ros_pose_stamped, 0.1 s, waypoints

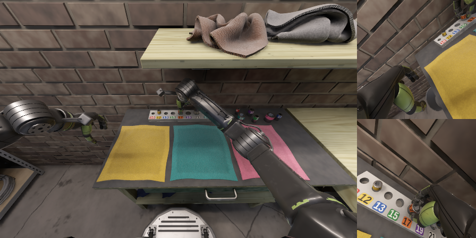R 602 -12 844, 0 1 -100, 100 -1 0, 17, tips 15 29 124, 24 62 126, 6 61 125, -10 43 56, -22 42 51. L 407 329 887, 0 1 -100, -100 1 0, 60, tips 15 -9 124, 24 -84 125, 6 -84 125, -10 -40 66, -22 -39 60. Base. Head 0 45. Camera 103 2 1278, 71 0 -71, 0 -100 0
right_pose: {position: {x: 0.6022, y: -0.0117, z: 0.8443}, orientation: {x: -0.709, y: -0.705, z: -0.002, w: 0.003}}
right_gripper: {position: 0.0175}
right_thumb: {thumb_x: 0.0151, thumb_y: 0.0292, thumb_z: 0.1241}
right_index: {index_x: 0.0239, index_y: 0.0623, index_z: 0.1257}
right_middle: {middle_x: 0.0057, middle_y: 0.0611, middle_z: 0.1252}
right_ring: {ring_x: -0.0101, ring_y: 0.0430, ring_z: 0.0559}
right_little: {little_x: -0.0219, little_y: 0.0420, little_z: 0.0508}
left_pose: {position: {x: 0.4072, y: 0.3294, z: 0.8873}, orientation: {x: -0.705, y: 0.709, z: 0.003, w: 0.002}}
left_gripper: {position: 0.0599}
left_thumb: {thumb_x: 0.0145, thumb_y: -0.0092, thumb_z: 0.1238}
left_index: {index_x: 0.0239, index_y: -0.0840, index_z: 0.1253}
left_middle: {middle_x: 0.0064, middle_y: -0.0842, middle_z: 0.1252}
left_ring: {ring_x: -0.0102, ring_y: -0.0403, ring_z: 0.0659}
left_little: {little_x: -0.0217, little_y: -0.0386, little_z: 0.0598}
base: {forward: 0.0000, left: 0.0000, turn_left: 0.000}
head: {pan: -0.001, tilt: 0.786}

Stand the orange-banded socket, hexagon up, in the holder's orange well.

right_pose: {position: {x: 0.6019, y: -0.0119, z: 0.8373}, orientation: {x: -0.706, y: -0.708, z: 0.000, w: 0.002}}
right_gripper: {position: 0.0032}
right_thumb: {thumb_x: 0.0170, thumb_y: 0.0443, thumb_z: 0.1193}
right_index: {index_x: 0.0220, index_y: 0.0519, index_z: 0.1222}
right_middle: {middle_x: 0.0057, middle_y: 0.0547, middle_z: 0.1228}
right_ring: {ring_x: -0.0104, ring_y: 0.0424, ring_z: 0.0561}
right_little: {little_x: -0.0214, little_y: 0.0416, little_z: 0.0511}
left_pose: {position: {x: 0.4072, y: 0.3290, z: 0.8874}, orientation: {x: -0.703, y: 0.711, z: 0.002, w: 0.006}}
left_thumb: {thumb_x: 0.0146, thumb_y: -0.0092, thumb_z: 0.1238}
left_index: {index_x: 0.0239, index_y: -0.0842, index_z: 0.1253}
left_middle: {middle_x: 0.0064, middle_y: -0.0843, middle_z: 0.1252}
left_ring: {ring_x: -0.0103, ring_y: -0.0402, ring_z: 0.0658}
left_little: {little_x: -0.0215, little_y: -0.0386, little_z: 0.0599}
base: {forward: 0.0001, left: 0.0001, turn_left: 0.001}
head: {pan: -0.003, tilt: 0.785}
